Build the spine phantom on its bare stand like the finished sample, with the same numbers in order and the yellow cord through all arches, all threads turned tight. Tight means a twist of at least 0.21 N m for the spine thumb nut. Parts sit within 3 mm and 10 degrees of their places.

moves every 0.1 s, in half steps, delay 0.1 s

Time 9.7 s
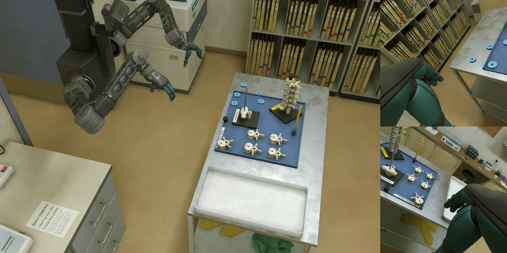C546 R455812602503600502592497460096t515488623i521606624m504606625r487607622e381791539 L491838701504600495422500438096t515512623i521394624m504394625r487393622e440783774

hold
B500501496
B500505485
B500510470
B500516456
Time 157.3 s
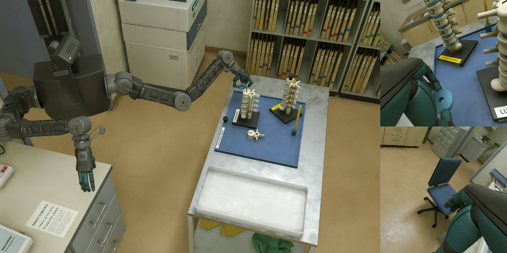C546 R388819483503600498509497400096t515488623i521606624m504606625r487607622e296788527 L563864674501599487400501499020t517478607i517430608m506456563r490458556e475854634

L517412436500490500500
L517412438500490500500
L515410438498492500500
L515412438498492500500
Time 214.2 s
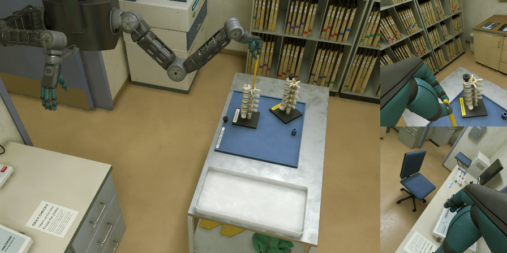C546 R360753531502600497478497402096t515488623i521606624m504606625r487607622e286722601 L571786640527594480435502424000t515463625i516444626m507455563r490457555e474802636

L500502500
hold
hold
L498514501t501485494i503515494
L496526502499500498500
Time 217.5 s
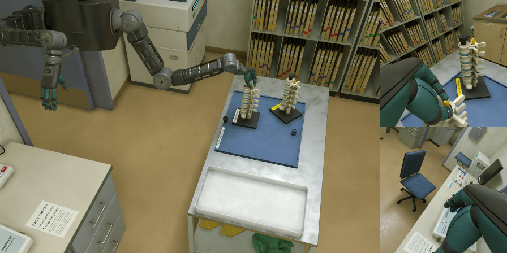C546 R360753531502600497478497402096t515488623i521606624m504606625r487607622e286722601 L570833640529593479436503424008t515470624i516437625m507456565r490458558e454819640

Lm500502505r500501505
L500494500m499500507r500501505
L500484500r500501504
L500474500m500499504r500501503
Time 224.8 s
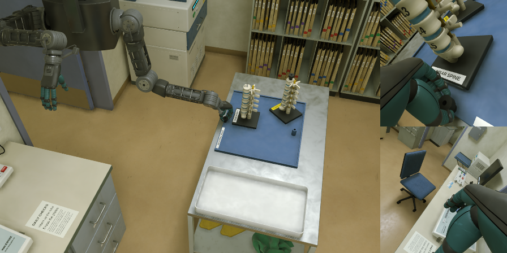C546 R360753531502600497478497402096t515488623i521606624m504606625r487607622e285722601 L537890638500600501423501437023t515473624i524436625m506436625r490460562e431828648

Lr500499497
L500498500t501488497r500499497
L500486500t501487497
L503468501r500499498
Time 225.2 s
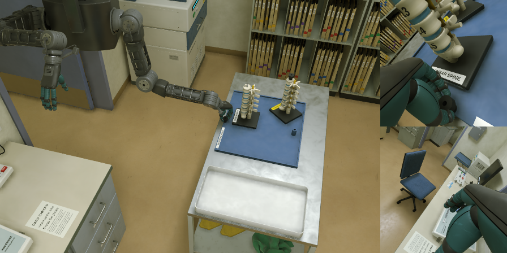C546 R360753531502600497478497402096t515488623i521606624m504606625r487607622e285722601 L537890638500600501423501437022t515474625i524436625m506436625r490459558e430829648

L504450505t502486497
L508434509r500499499
L513420514500502500500r500499499
L517408519500504500500t501486496i499507498m500506497
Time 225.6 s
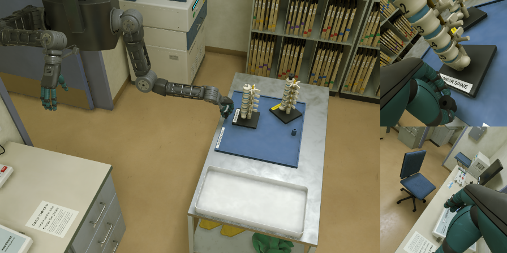C546 R360753531502600497478497402096t515488623i521606624m504606625r487607622e285722601 L538878639501600500422501437022t516473625i524436625m506436625r490458556e430828647

L519404522500504500500e521498508
L521404523501504502500
L524404524501504502500t501486496m499507498
L528402523500504500500t501485496i499508498
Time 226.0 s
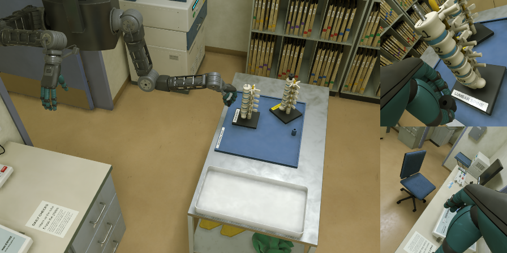C546 R360753531502600497478497402096t515488623i521606624m504606625r487607622e285722601 L542861643500600501421501439022t515473624i524436625m507436625r490457555e434828648

L529404522500504500500
L533406520500504500500
L540408517500504500500
L543412514500504500500
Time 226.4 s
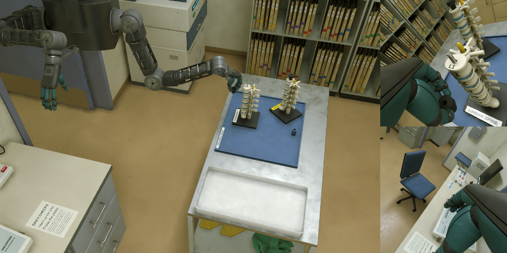C546 R360753531502600497478497402096t515488623i521606624m504606625r487607622e285722601 L549838648501600501419501442022t515473624i525436625m506436625r490457555e447824647

L543422509e566472501
L538434507500502500500
L530450504
L521466502
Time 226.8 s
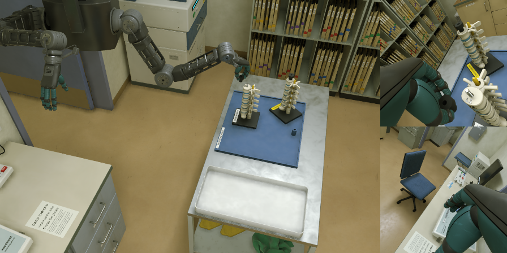C546 R360753531502600497478497402096t515488623i521606624m504606625r487607622e285722601 L557822650500600501418501443022t515473624i525436625m506436625r490457555e459818647

L509484500
L503496501
hold
hold
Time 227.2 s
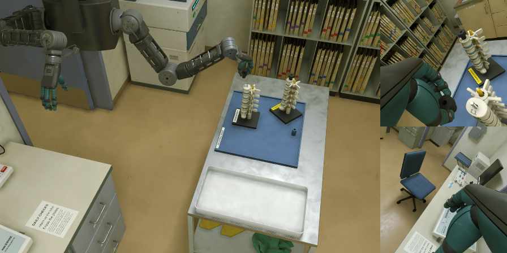C546 R360753531502600497478497402096t515488623i521606624m504606625r487607622e286722601 L559819650500600500418501443022t515473624i525436625m506436625r490457555e461817647

L506500489
L510502478
L515504469
L518506466
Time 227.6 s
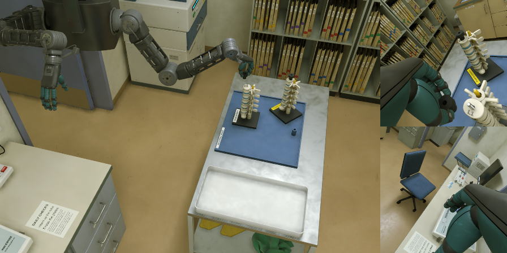C546 R360753531502600497478497402096t515488623i521606624m504606625r487607622e286722601 L560819648500600500418501443022t515473624i525436625m506436625r490457555e462816646

L514506472
L510506483
L504508494
L501508497
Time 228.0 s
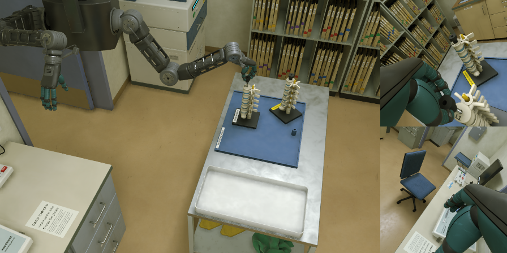C546 R360753531502600497478497402096t515488623i521606624m504606625r487607622e286722601 L563821642500600501418501443022t515473624i525436625m506436625r490457555e463814644

L500508500
L500508500
L500508500
L500510500
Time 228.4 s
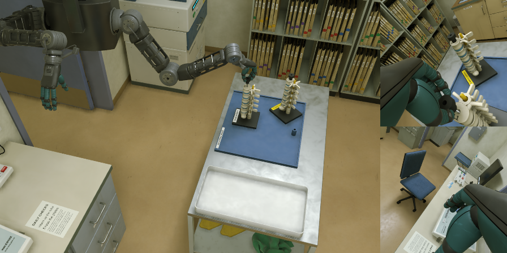C546 R360753531502600497478497402096t515488623i521606624m504606625r487607622e286722601 L563822642501600500418501443022t515473624i525436625m506436625r490457555e463815644

hold
hold
hold
L497506499
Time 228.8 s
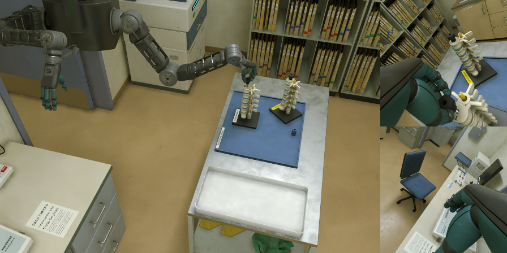C546 R360753531502600497478497402096t515488623i521606624m504606625r487607622e286722601 L563823642501600500418501443021t515473624i525436625m506437625r490457555e462815644

L496508500
L496510500t502485496i498509497
hold
L496512502
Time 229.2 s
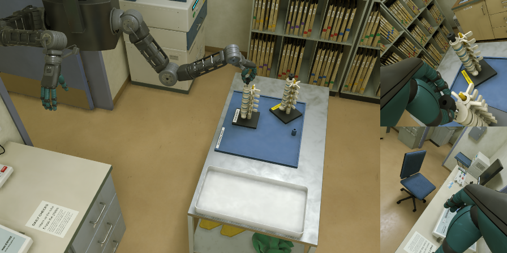C546 R360753531502600497478497402096t515488623i521606624m504606625r487607622e286722601 L563823642501600500418501443021t515473624i524437625m506437625r490457555e462815644

L496514502
hold
hold
L496498500
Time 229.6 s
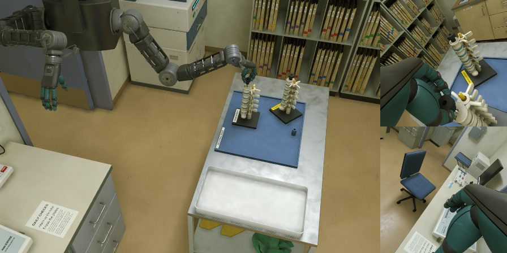C546 R360753531502600497478497402096t515488623i521606624m504606625r487607622e286722601 L563823642501600500418501443021t516473624i524437625m506437625r490457555e462815644

L498486501
L513484505
L532486508
L540492511
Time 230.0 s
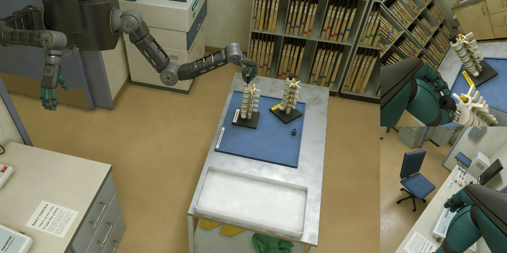C546 R360753531502600497478497402096t515488623i521606624m504606625r487607622e286722601 L566821643500600501418501443021t516473624i524437625m506437625r490457555e465813644

L535496511
L522498506
hold
hold
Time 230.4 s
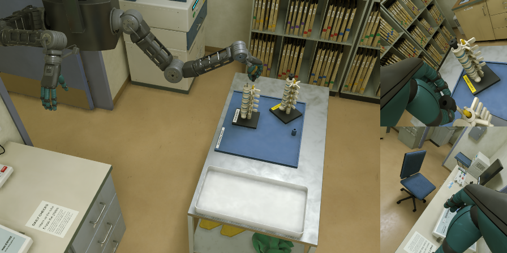C546 R360753531502600497478497402096t515488623i521606624m504606625r487607622e286722601 L571820644500600500418501443021t516473624i524437625m506437625r490457555e469810644

hold
L488500497
L475500493
L466502491
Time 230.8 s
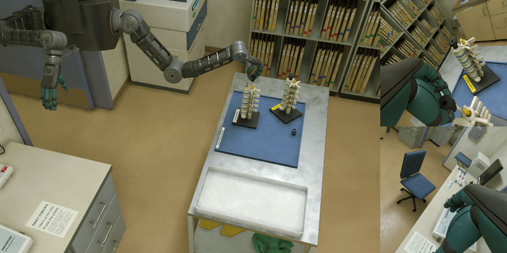C546 R360753531502600497478497402096t515488623i521606624m504606625r487607622e286722601 L569820643501600500418501443021t516473624i524437625m506437625r490457555e467812644

L467500490e479516503
L475506493
L488510499
hold
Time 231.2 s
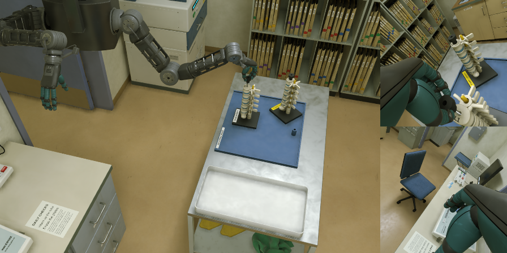C546 R360753531502600497478497402096t515488623i521606624m504606625r487607622e286722601 L563822642501600500418501443021t516473624i524437625m506437625r490457555e463815644

hold
hold
L500502500
L500504500
L500506500
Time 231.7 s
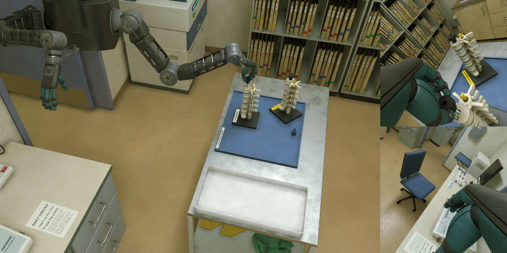C546 R360753531502600497478497402096t515488623i521606624m504606625r487607622e286722601 L563822642501600500418501443021t516473624i524437625m506437625r490457555e463815644

L500506500
L500506500
L500508500
hold
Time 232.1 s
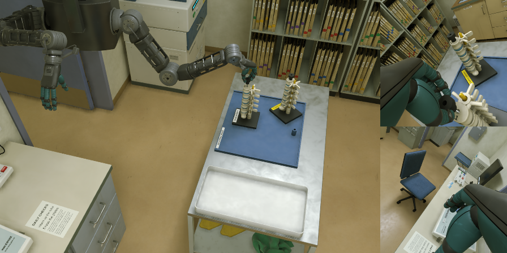C546 R360753531502600497478497402096t515488623i521606624m504606625r487607622e286722601 L563823642501600500418501443021t516473624i524437625m506437625r490457555e463815644

hold
hold
hold
L500504500
L500508500
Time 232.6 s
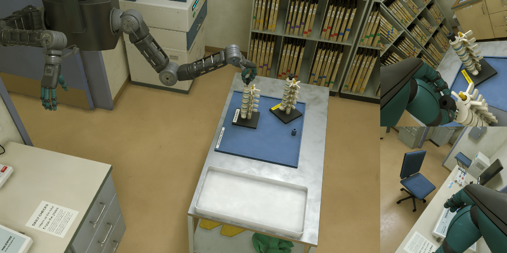C546 R360753531502600497478497402096t515488623i521606624m504606625r487607622e286722601 L563824642501600500418501443021t516473624i524437625m506437625r490457555e462815644

L500510500t500485496i498508498m501506498
L500510500
L500508500
L500508500
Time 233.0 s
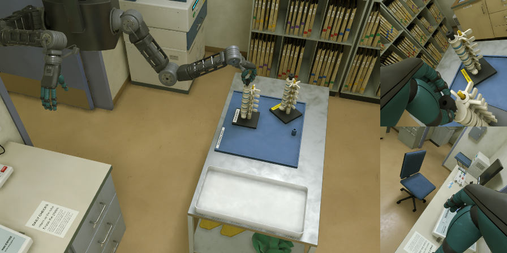C546 R360753531502600497478497402096t515488623i521606624m504606625r487607622e286722601 L564826642500600500418501443022t515473624i524436625m506437625r490457555e461816645

L500508500t502487497i498507498m500505498
L500508500t502489497i498506498m500504498
L500506500
hold
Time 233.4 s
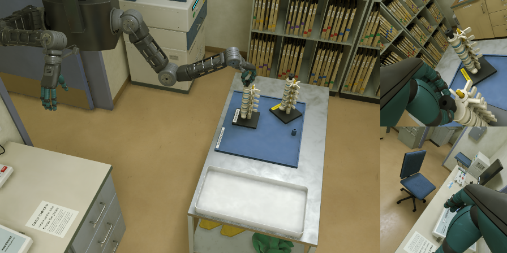C546 R360753531502600497478497402096t515488623i521606624m504606625r487607622e286722601 L564828642500600501418501443022t515473624i523436625m507436625r490457555e461816645

hold
hold
L499500498501524502500
L499500498499550503500
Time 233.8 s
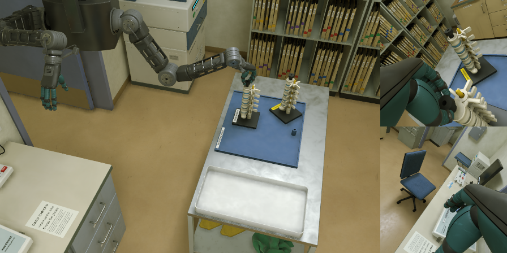C546 R360753531502600497478497402096t515488623i521606624m504606625r487607622e286722601 L564828642500600501417501445022t515473624i523436625m507436625r490457555e461816645

L500502500498578501500
L500502500498598501500e495516563
L498500501499610498500i499507498m500506498
L500500500497614499500t501487497i499508498
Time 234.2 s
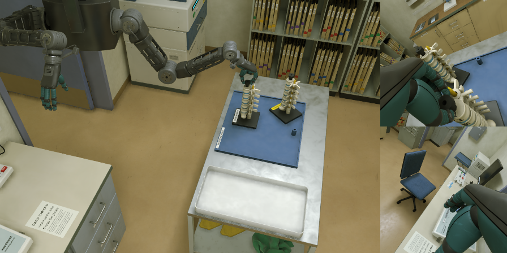C546 R360753531502600497478497402096t515488623i521606624m504606625r487607622e286722601 L564828642500600501401500512022t516473624i523435625m506436625r490457555e460819657

L500500500498614501500t501486497i499509498m500507498
L500500500498612501500
L500500500498612501500t500486496m500507497
L499502503498614501500
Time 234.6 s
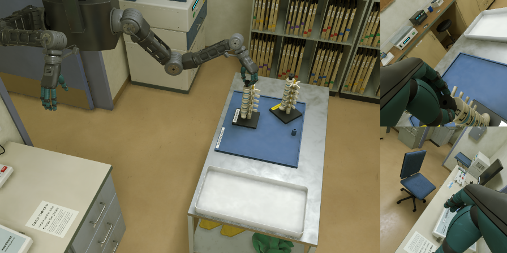C546 R360753531502600497478497402096t515488623i521606624m504606625r487607622e285722601 L564828642500600501441500581022t516473624i524436626m506436625r490457555e470813669

L501502502500614500500
L501500502500612500500
L501500502500606500500
L501500502498600501500
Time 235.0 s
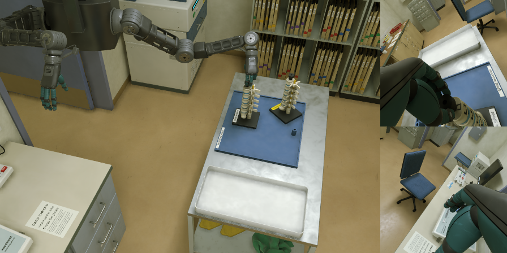C546 R360753531502600497478497402096t515488623i521606624m504606625r487607622e285722601 L564828642501600500517500598022t517472624i524435626m507436625r490457555e485795674

L501500502501586502500
L501500502503568501500
L501500502502548499500
L501500502500532500500
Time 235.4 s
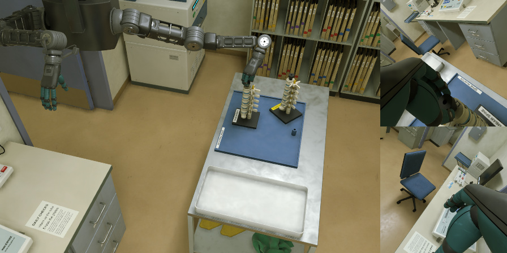C546 R360753531502600497478497402096t515488623i521606624m504606625r487607622e285722601 L564828642500600499563500577022t517472624i524435626m507436625r490457555e495775667

L501500502502518499500
Lt498487497i498510497
hold
hold
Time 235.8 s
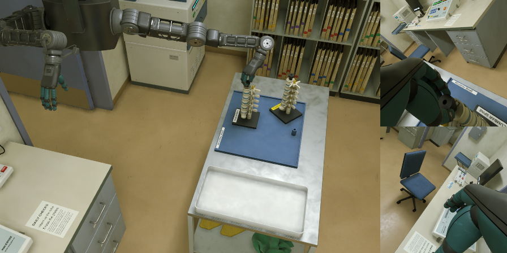C546 R360753531502600497478497402096t515488623i521606624m504606625r487607622e286722601 L564828642500600499570500572022t516472624i524435626m507436625r490457555e497769664

L502500504503494501500t499491498i499507498m500505498
L502500505503488501500t500498500i500502500m500501500
L502498505502472499500t500502500i500499500m500499500
L502498505502454499500t500504500i500497500m500497500
